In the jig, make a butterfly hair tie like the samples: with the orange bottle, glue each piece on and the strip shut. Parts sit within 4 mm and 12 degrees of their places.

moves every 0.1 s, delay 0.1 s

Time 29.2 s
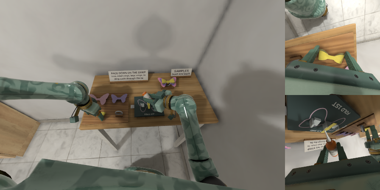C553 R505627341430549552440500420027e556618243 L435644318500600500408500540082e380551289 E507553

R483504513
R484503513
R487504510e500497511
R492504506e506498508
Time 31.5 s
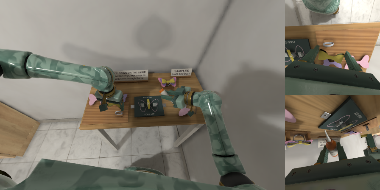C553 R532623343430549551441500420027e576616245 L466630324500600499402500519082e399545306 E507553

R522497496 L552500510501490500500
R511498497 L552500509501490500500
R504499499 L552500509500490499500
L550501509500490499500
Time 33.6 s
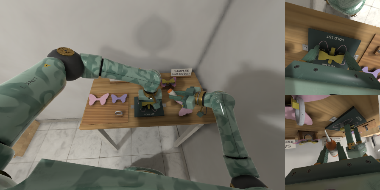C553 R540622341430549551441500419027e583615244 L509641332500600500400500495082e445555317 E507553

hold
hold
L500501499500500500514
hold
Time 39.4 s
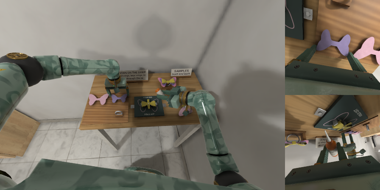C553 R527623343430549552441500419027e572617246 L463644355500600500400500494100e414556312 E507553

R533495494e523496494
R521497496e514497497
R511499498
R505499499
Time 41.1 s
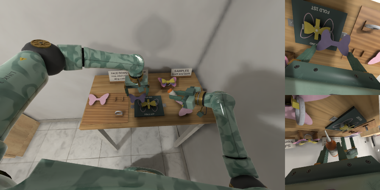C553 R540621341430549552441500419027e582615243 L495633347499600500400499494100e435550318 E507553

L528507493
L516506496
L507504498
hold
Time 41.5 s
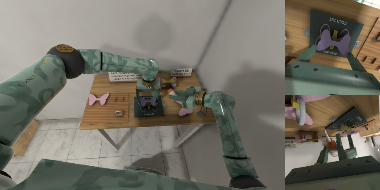C553 R540621341430549552441500419027e582615243 L507636344499600500400499494100e446553317 E507553

hold
hold
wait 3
L500504499
L500508498
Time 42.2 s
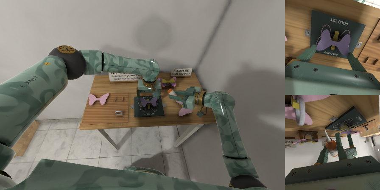C553 R540621341430549552441500419027e582615243 L508636344500600500400500494100e447554317 E507553

L499508499
L499506500
L500505499
L500505499
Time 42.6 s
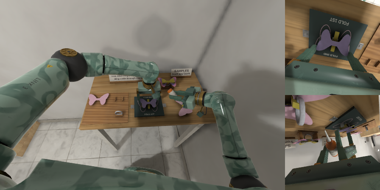C553 R540621341430549552441500419027e582615243 L508639344500600500400500494100e447556317 E507553

hold
hold
hold
hold
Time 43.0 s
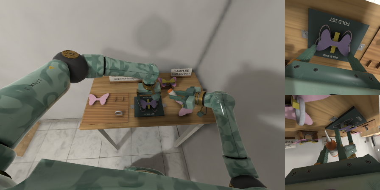C553 R540621341430549552441500419027e582615243 L508641344500600500400500494100e447557317 E507553

hold
L500499500500499500510
hold
hold
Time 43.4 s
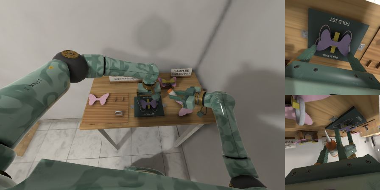C553 R540621341430549552441500419027e582615243 L508641344500600500400500494102e447557317 E507553

L500500499
hold
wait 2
L498484500
L493470500
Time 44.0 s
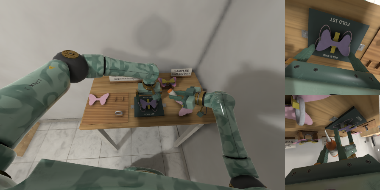C553 R540621341430549552441500419027e582615243 L508640344500600500400500493110e447557317 E507553

L477474499
R497500499 L460487499e460485501
R482502498 L450496500500501500500e454489498
R466505496 L448500500
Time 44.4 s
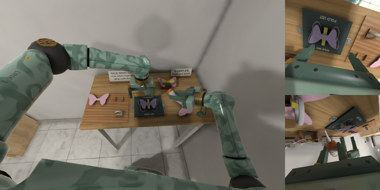C553 R539622341430549552441500419027e582615243 L496631344500600500400500493110e436550318 E507553

R455507495 L448501499
R451507494e466506497 L448500499
R455506495e467505497 L449500499
R463505496e474503497 L449500500
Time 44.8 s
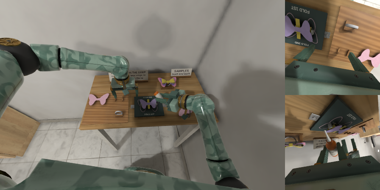C553 R519625339429549551441500419027e571618242 L474632344500600500400500494110e416547314 E507553

R475503497e483501498 L449501500
R486502497e490500499 L449501500
L449500499
R499500499 L451500499
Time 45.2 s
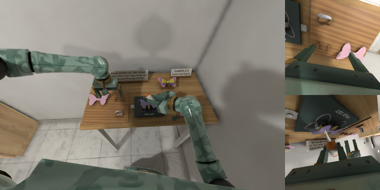C553 R510627338430549551441500419027e563619241 L451632343500600500400500494110e400547306 E507553

L457503500500500500500
L464506500
L475507500
L485505500
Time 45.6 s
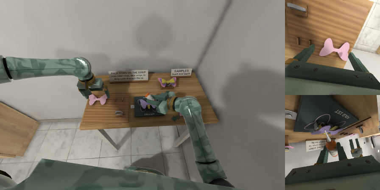C553 R510627338430549551441500419027e563619241 L434634343501600500400501494110e388547297 E507553

L493503500
hold
hold
hold
hold
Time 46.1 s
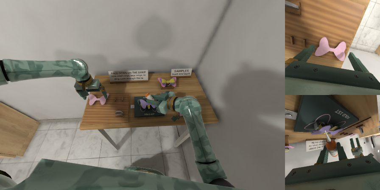C553 R510627338430549551441500419027e562619241 L431635343500600500400500494110e386548296 E507553

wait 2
R491500505 L500507498500501500500
R483502511 L500514496
R481503514 L499516497
R481502514 L499513499
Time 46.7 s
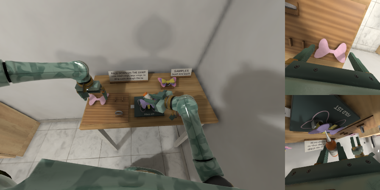C553 R506628341430549551441500419027e560618243 L431638342500600500400500495110e387550296 E507553

R482502513 L500510499
R482501512 L501507499
R485502510e487496509 L500504500
R490504507e490497506 L500501500
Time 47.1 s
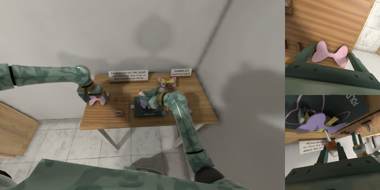C553 R498629346430549551441500419027e555616249 L431643342500600500400500495110e388552296 E507553

R495505503e495499503
R499505501e499500500
R500503500
hold
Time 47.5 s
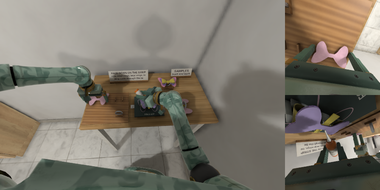C553 R495631348430549551441500419027e552616251 L431643342500600500400500495110e388552297 E507553

hold
hold
R500500499500500501500
hold
hold
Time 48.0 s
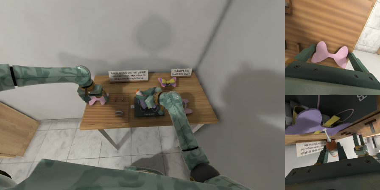C553 R495631348429549551441500419027e552616251 L431643342500600500400500495110e388552297 E507553

hold
R506491499 L500500500500500500497
R515483498
R530485495 L501499499500500500497
R543490492e527504493
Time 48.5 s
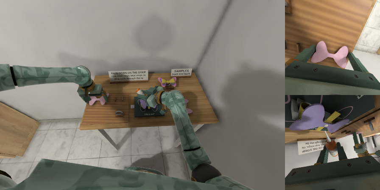C553 R498628348429549552441500419027e554616251 L431644342500600500400500495107e388552297 E507553

R550493491e532503491 L500499500500500500497
R551494491e535501492
R552494491e536499492 L500500500500500500497
R550494492e534497492
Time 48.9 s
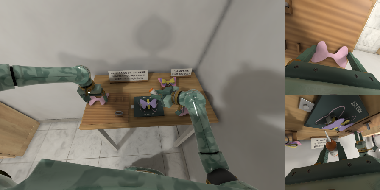C553 R518624345429549552441500419027e567617247 L431643342500600500400500495101e388552297 E507553

R542494493e528496493 L500500499500500500497
R533496494e522496495
R521497496e514497497
R512498498
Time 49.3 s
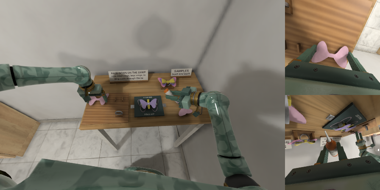C553 R537622342429549551441500419027e580616244 L431643342500600500400500495099e388552297 E507553

hold
hold
hold
L501483500
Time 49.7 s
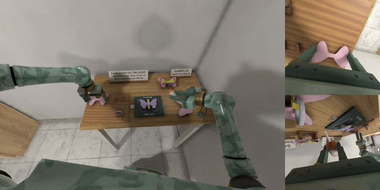C553 R540622341429548551441500419027e582615243 L431643342500600500400500495099e388552297 E507553

L505469499
L521471496e504484506
L538482494
R501500500 L548492494
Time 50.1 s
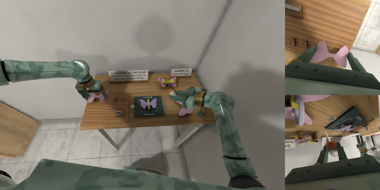C553 R540622341429548551441500419027e582615243 L435634342501600500400501495099e388548297 E507553

L551498494
L552499493
L552499493
L552500493
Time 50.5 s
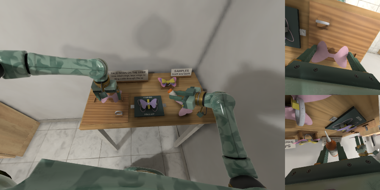C553 R540622341429548551441500419027e582615243 L456632339500600500400500495099e399547306 E507553

L552500493500500500500
L552500493
L552500493
L552500493
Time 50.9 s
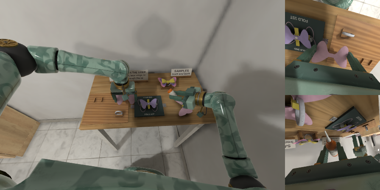C553 R540622341429548551441500419027e582615243 L479632337500600500400500495099e417548314 E507553

L551501493
L545503494
L537505495
L525506496
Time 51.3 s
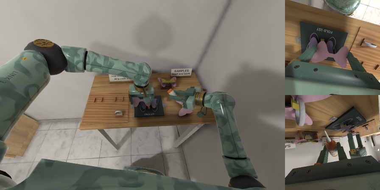C553 R540622341429548551441500419027e582615243 L501633334500600500400499495099e436550318 E507553

L515505497
L507503499
hold
L500500500
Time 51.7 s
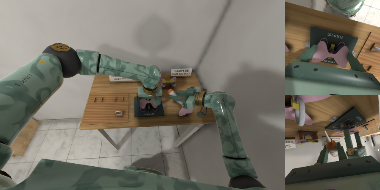C553 R540622341429548551441500419027e582615243 L509635333500600500400500495099e444552318 E507553

hold
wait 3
L500504500
L500508500500499500500
L500508500
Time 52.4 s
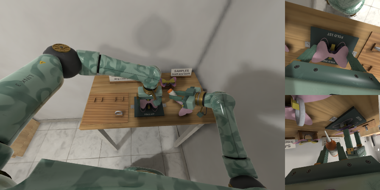C553 R540622341429548551441500419027e582615243 L509636334500600500400500495099e444553318 E507553

L500506500
L500505499
L500504499
hold
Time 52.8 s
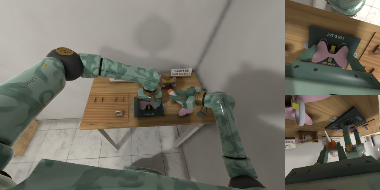C553 R540622341429548551441500419027e582615243 L509639333500600500400500494099e444555317 E507553

hold
hold
L500500500
hold
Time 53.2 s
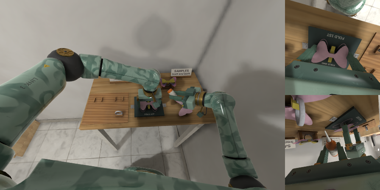C553 R540622341429548551441500419027e582615243 L509640333500600500400500494099e444556317 E507553

hold
L500500499500500500511
hold
hold
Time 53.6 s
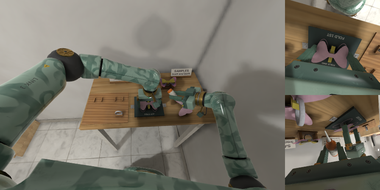C553 R540622341429548551441500419027e582615243 L509640334500600500400500494109e444556317 E507553

hold
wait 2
L497484499500501500500
L493470498500504500500
L485475496500515500500e481481502
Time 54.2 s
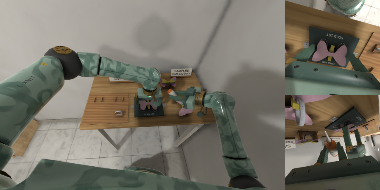C553 R540622341429548551441500419027e582615243 L508636333500600500400500495110e443554317 E507553

R497500499 L477489494500526500500
R483502498 L473497493500531500500
R466505496 L471500492500532500500
R455506495e470508497 L470500492500532500500
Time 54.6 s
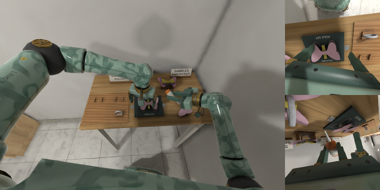C553 R535623341429548551441500419027e580616243 L498631331501600500406500533110e433550318 E507553

R450507494e465507497 L469500492500532501500
R455507495e468505497 L470500492500532501500
R464505496e475502497 L471500492500532500500
R476503497e483501498 L471500492500532500500
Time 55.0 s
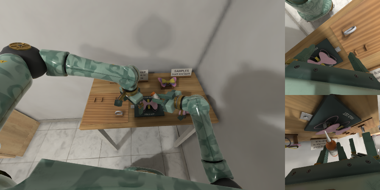C553 R515626339429548551441500419027e567618241 L485631327500600500432500573110e420551315 E507553

R486502497 L470500492500531500500
R493501498 L471500492500530500500
L474500493501528501500
L479500494500523501500
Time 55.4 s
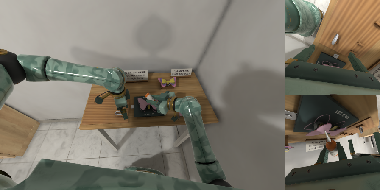C553 R510627338429548551441500419027e562619241 L473631324501600500472500596110e407552310 E507553

L485500496500517500500
L492500497500510500500
L496500499500504500500
hold
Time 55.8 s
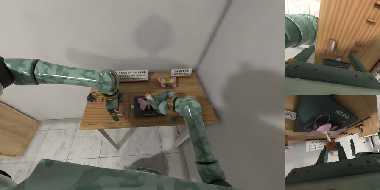C553 R510627338429548551441500419027e562619241 L467632322500600500494500600110e401552306 E507553

hold
L500499499
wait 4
R489501503 L500508499500500500460
R479504506 L500515499500500500460
